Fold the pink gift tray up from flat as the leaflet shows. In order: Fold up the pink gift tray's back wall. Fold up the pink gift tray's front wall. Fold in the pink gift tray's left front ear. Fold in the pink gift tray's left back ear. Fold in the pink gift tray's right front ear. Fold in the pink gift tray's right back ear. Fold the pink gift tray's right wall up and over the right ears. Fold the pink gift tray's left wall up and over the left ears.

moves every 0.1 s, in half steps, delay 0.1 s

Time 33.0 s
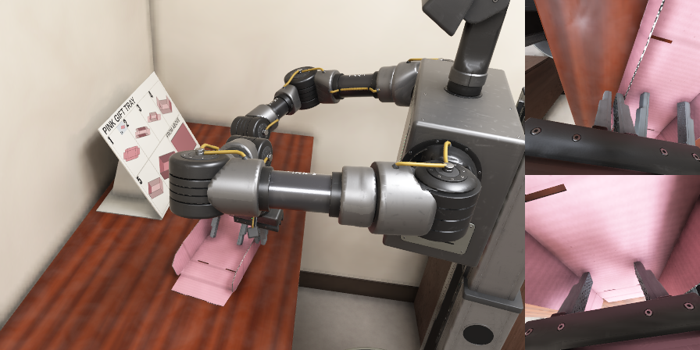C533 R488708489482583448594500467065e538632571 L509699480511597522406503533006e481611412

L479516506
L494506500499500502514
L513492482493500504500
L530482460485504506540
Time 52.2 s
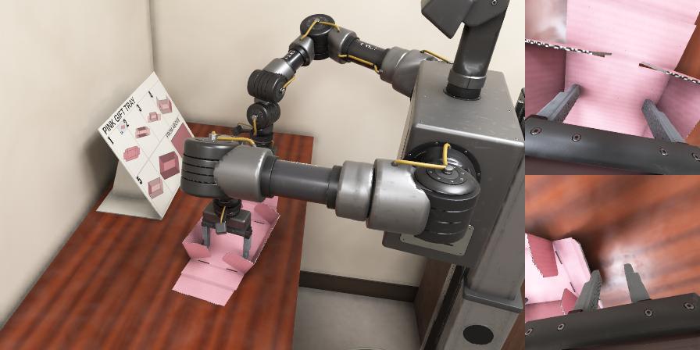C533 R509697544497600492533508594036e547600589 L489709480500600500406500533097e484612426

L497430490500500500513
L491404482e490424465
L490410463e496412464
Re495494497 L478448436e494436441
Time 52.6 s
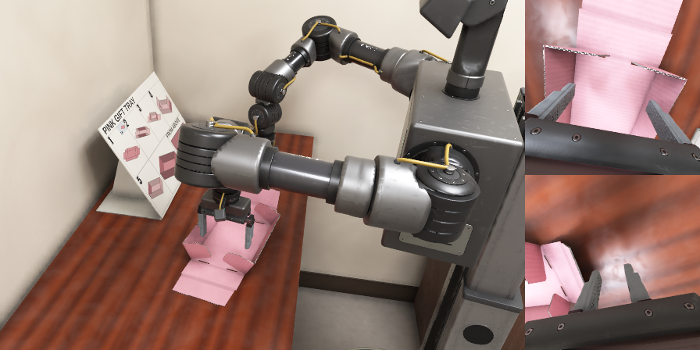C533 R509698546497600492533509594036e548601590 L488694476500600500406500533110e483599421

L471488421
L477516440
L488524472499500498488
R500502500 L499520496
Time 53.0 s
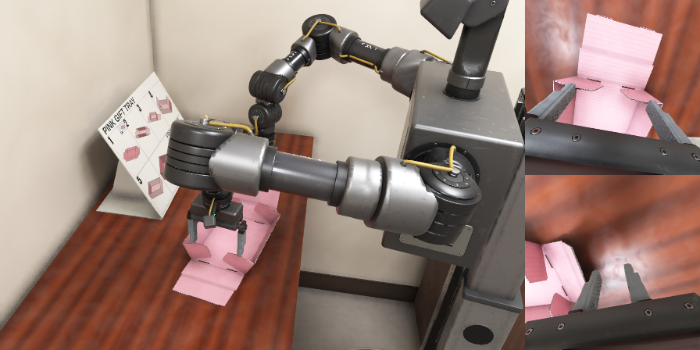C533 R509698545497600492533508594036e548600590 L483694464500600500406500533110e481597410

R499500498 L503516503498500501475
R492490479 L503520503
R483474455500500500504 L500520500501500502480
R478462436 L501520498
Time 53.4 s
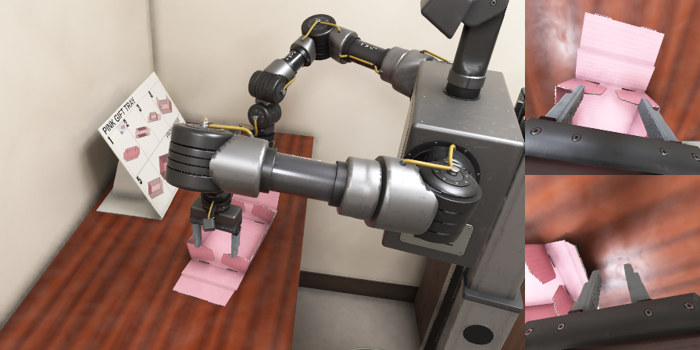C533 R508696542497600492533509594036e546599587 L484696465500600499406501533071e481599411

R473460429500500500509 L501518498500500500494
R474468430504500499500 L502516499500502500500
R476480436508500498507
R477492442511500495500
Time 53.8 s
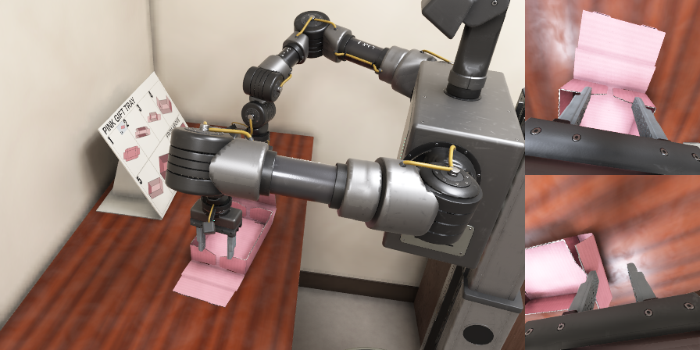C533 R503689528498600494533506594052e538595576 L484697465500600500406500533063e481599411

R478500446511500495500
R486502466
R494502487504500499500
hold
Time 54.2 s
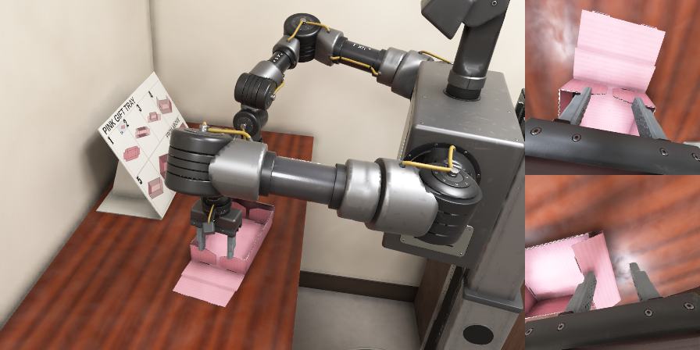C533 R501689521500600500533500594052e532594567 L484697465500600500406500533063e481599411

hold
hold
hold
R492508488e495496489
R489514476500498500500
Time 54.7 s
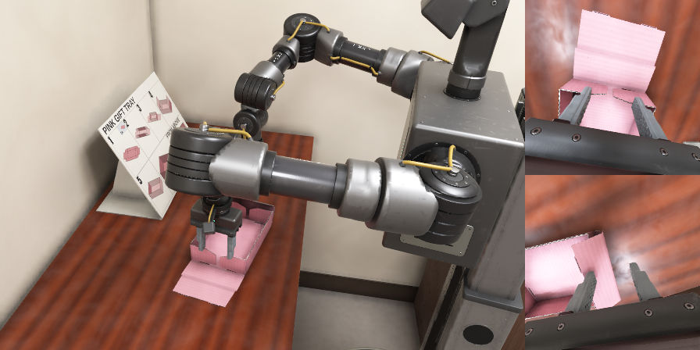C533 R501689521500600500533500594052e532594566 L484697465500600500406500533063e481600411

R488520472
R489524474
R491530482
R495534489500500500492
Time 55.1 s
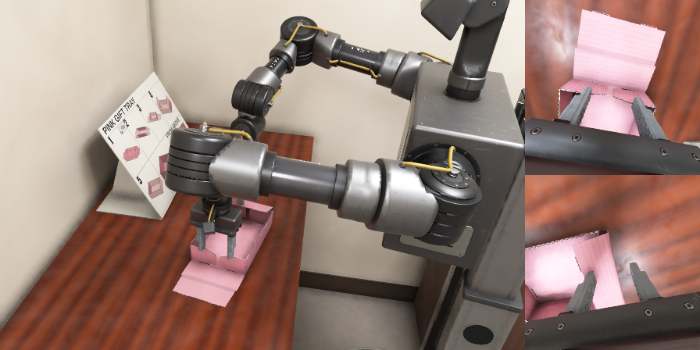C533 R499693516500600500532500595052e529597560 L484697465500600500406500533063e481600411

R496532495
R497530497499500498485
R497530497
R497534497500500500495
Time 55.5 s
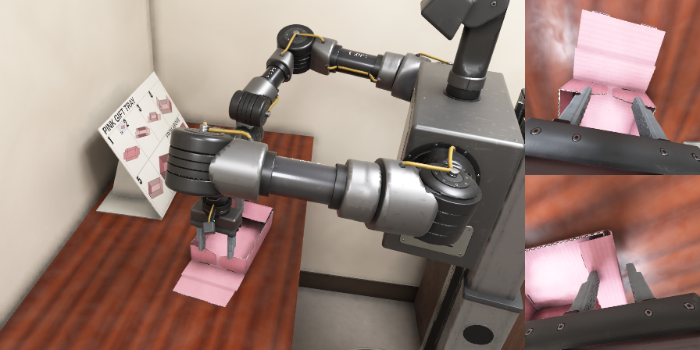C533 R498699514500600500532500595037e528601559 L484697465500600500406500533063e481600411

R497544497
R500546500502500499495
R498528501
R500512500500500500489
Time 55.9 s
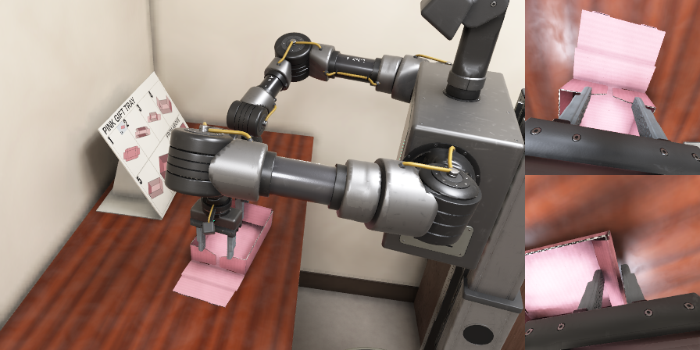C533 R498706514500600500532500595028e527606557 L484697465500600500406500533063e481600411

R499504504
R502502506500500500491
R502500508
R501500504500500500497
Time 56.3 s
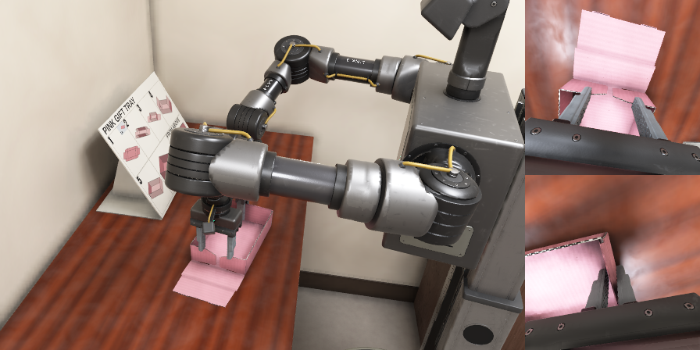C533 R498707515500600500533500595010e527607558 L484697465500600500406500533063e481600411

hold
hold
R501500502500500500497
hold
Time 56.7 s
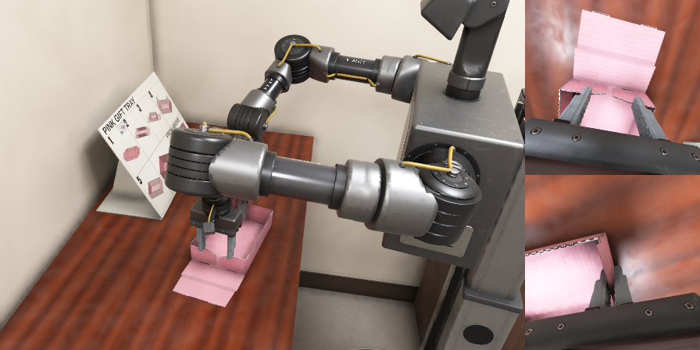C533 R499707515500600500533500595006e528607559 L484697465500600500406500533063e481600411

hold
R498498501
hold
R498500501500498500509
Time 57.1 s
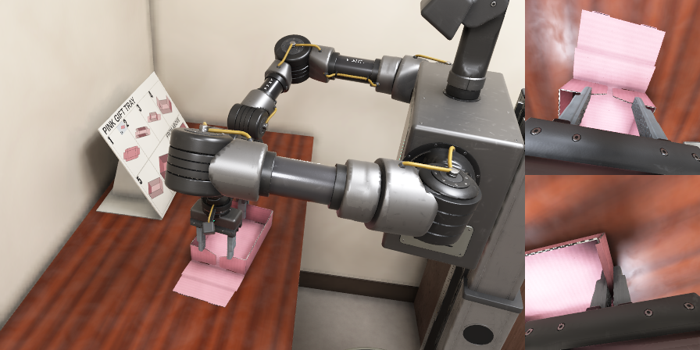C533 R499707515500600501533500595005e527606559 L484697465500600500406500534063e481600411

hold
R498500501498500501500
hold
hold
hold
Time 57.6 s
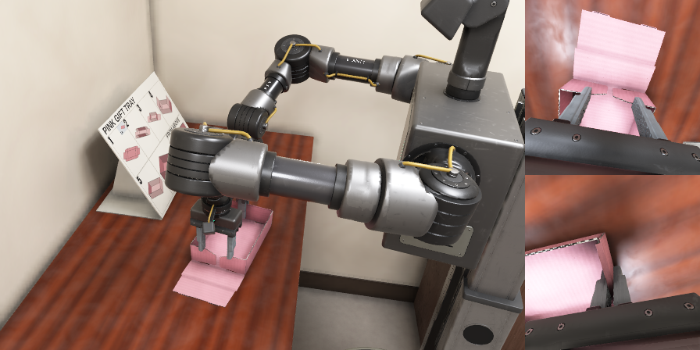C533 R499707515500600500532500595005e528606559 L484697465500600500406500533063e481600411

hold
hold
L526484505501500498529
L556460515503500497535
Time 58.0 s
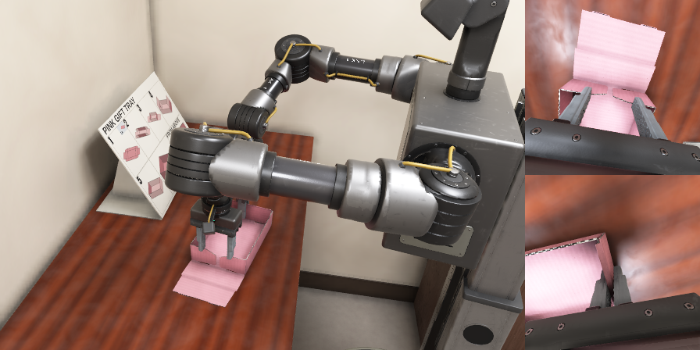C533 R498707515500600500532500595006e528606559 L484697465500600500406500533064e481599411

L582458533506498498500
L598478545508498498523e508488541
L606494551509500495500
L605498554511500495505
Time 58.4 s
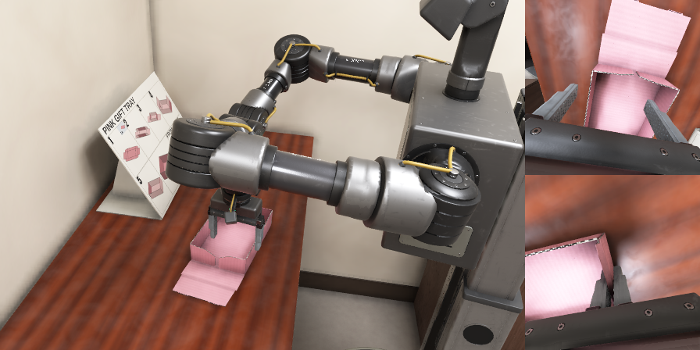C533 R498706515500600500532500595006e528606559 L500691472501600505405500532105e482596417

L601500557511500495500
L595502564511500495500
L577502582511500495500
L561506599513500494500
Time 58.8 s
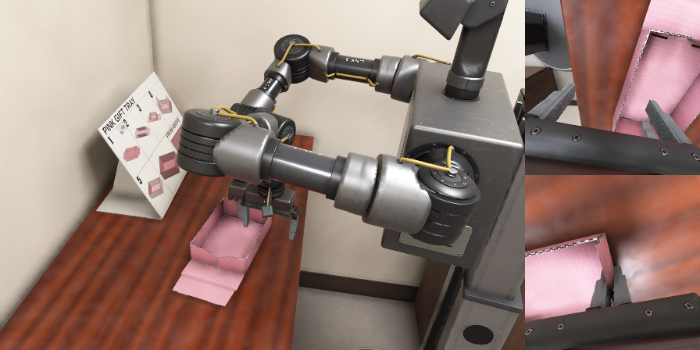C533 R498707515500600500532500595006e528606559 L520691484504599512405500532110e486600431

L546516603512500497500e530526575
L537526593510500497500e530528568
L523528560
R500502500 L509524524
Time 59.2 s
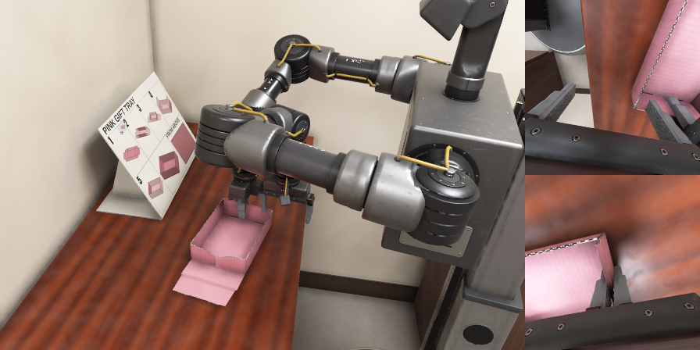C533 R498707515500600500532500595006e528606559 L529694503507598519405500532110e491605445

R502508499 L501520502
R501508498 L499520498
R501510498 L499520498
R501510498499500498500
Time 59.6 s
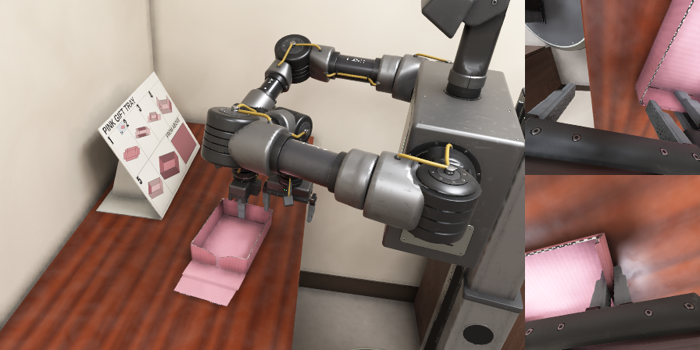C533 R498707515499600500532500595006e528607559 L529696505504598521405498532109e492607445

hold
hold
hold
R499506498500500500514
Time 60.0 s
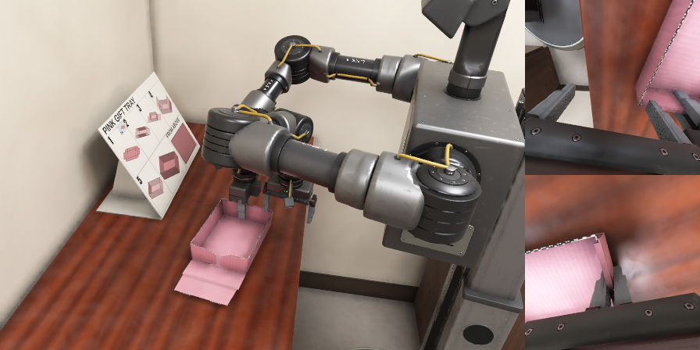C533 R498708515500600500532500595006e528607559 L529696505504598521405497532109e492607445

R499504498500500500507 L499510498
R500500500500500500530 L499504498
R498490501 L499492498
R500486500 L499480498
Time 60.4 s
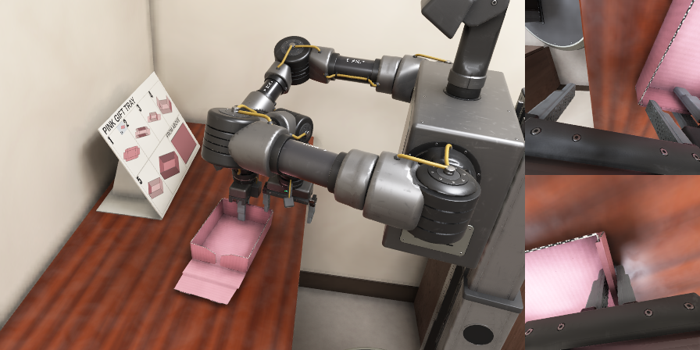C533 R498708515500600500532500595023e528607559 L529696505505598520405498532110e492607445

R500490500 L499480498
hold
hold
R500500500
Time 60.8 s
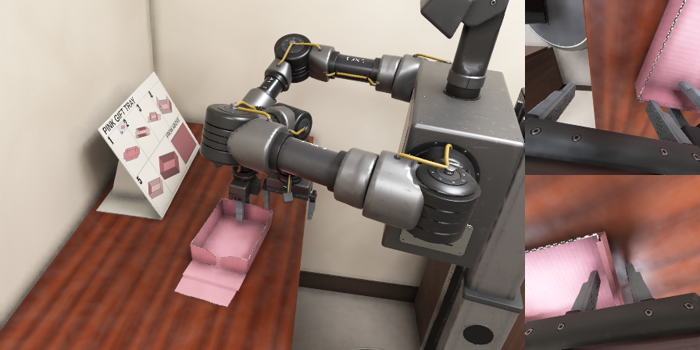C533 R498706515500600500532500595040e528606559 L529693505506598519405500532110e491605445

hold
hold
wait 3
R502500499
hold
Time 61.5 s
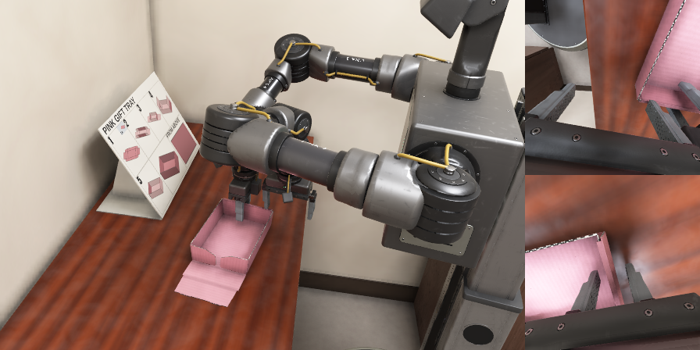C533 R498706515500600500532500595040e528606559 L529693505507598519405500532110e491605445

hold
hold
R501458502500502500507 L481478462495512504491
R500420500500506500519 L461460422488526510477
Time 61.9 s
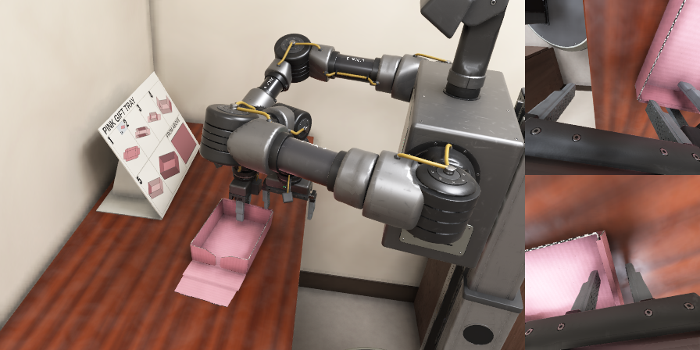C533 R499706515500600500532500595040e528605559 L529693504507598519406500533110e491604443

R499414490500532500500 L444460391481538514500e477436442
R500440479500560500526 L438480378477546513464e481444441
R499468475499580498500e496488485 L428494379480556510500
R495488476499588498510e491488476 L418500386486566508478
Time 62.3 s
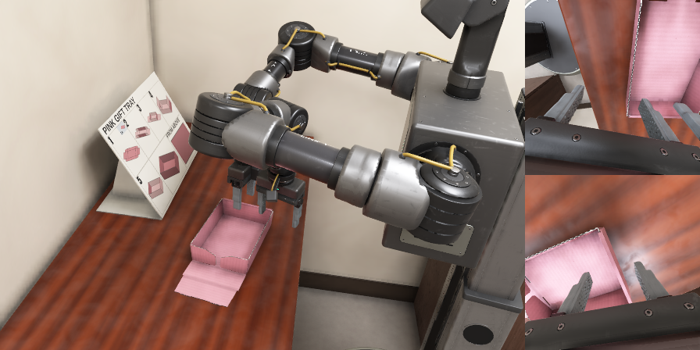C533 R499691513499600500556501583070e528597560 L518687483502600506418498557072e486593430

R497498474499590498500e490492474 L409502393491578505500
R498500471500592500510e491498476 L404502396497584503484
R500504471500592500500e491502476 L405506400498588501500
R497508474500592500506e490506474 L404504404501588502483
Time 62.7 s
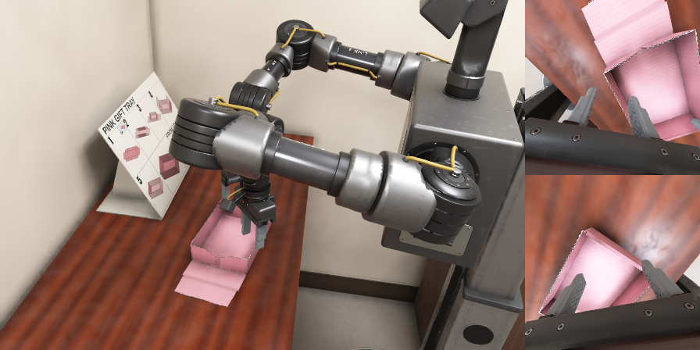C533 R498691508500600500594500534090e527596555 L501688462500600501458500591041e482590408

R497528474500586500500e489530474 L405512408498584501500
R494550473500578500500 L406522410498578501482
R495576474500558500500 L404540419496566501500
R495592483500536500500 L413562429496552501497
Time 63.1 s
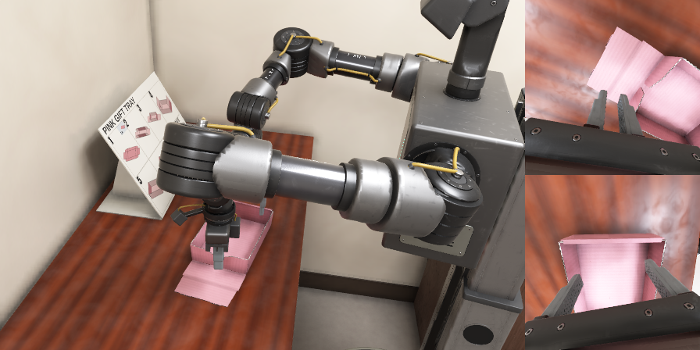C533 R497697502500600500597500478096e524605550 L482691443500600500513500599009e482591390

R497574490500516500500 L442574456499532502500
R499544498 L471572479499516502500
R500518500 L493546496
L501518502
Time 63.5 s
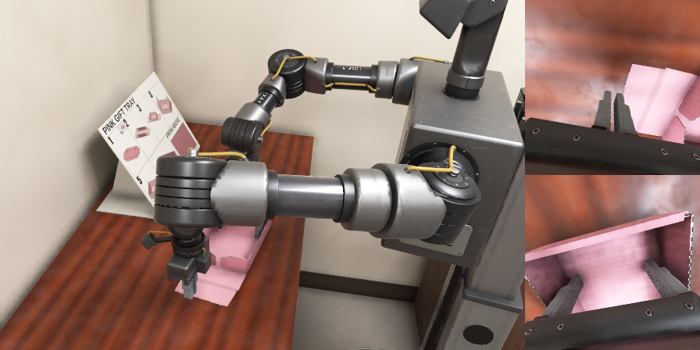C533 R496709500500600500594500467096e524613547 L472705435500600498532502595007e481600388

hold
hold
hold
L505510503500498500500
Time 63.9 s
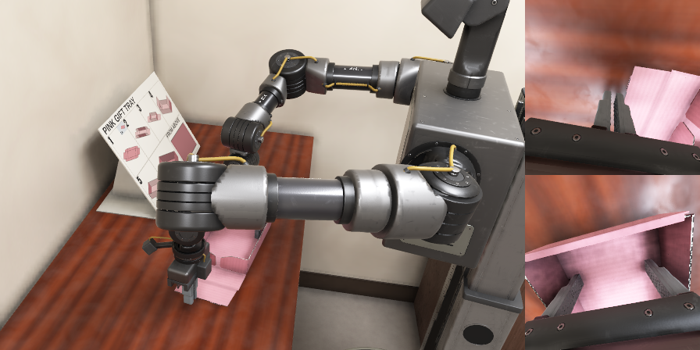C533 R496709500500600500594500467096e524613547 L472706435499600498532502595007e481600388

L510518506500496500500
L508524506
L502520506500498500500
L502514508
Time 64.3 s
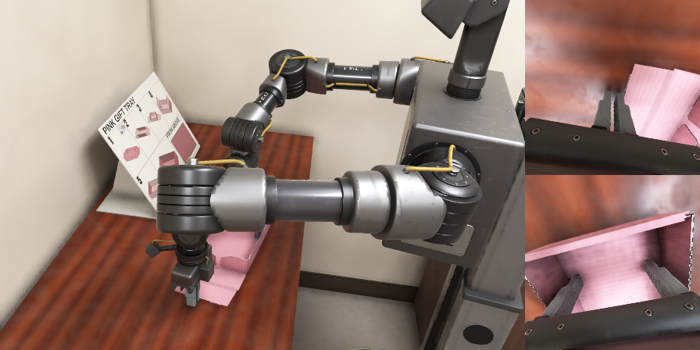C533 R496709500500600500594500467096e524613547 L473709436499600498530502595007e481603389

L504504513
L504504515
L503502512
R502512501 L503494510
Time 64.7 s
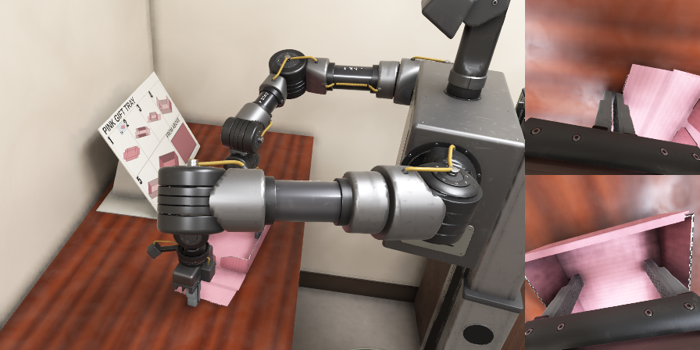C533 R496709500500600500594500467096e524613547 L473709437499600497530503595005e481603391

L503486510
L499488502
L496498495
L496510495
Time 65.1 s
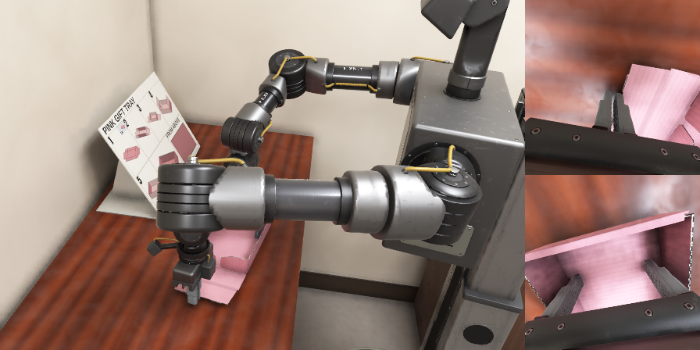C533 R496709500500600500594500467096e524613547 L473708437499600497530503595007e481602390

L498514499
L502512508
L504504513502500499500
L504496515506500498500
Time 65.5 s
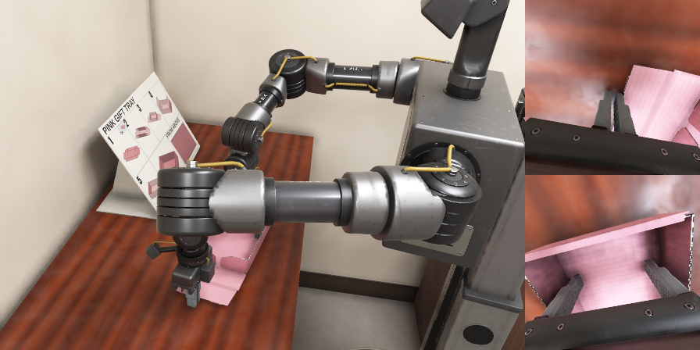C533 R496709500500600500594500467096e524613547 L473709437499600498530502595006e481603390

L503490512510500497500
L501482510515500494500
L501476512519500493500
L502472514521500492500
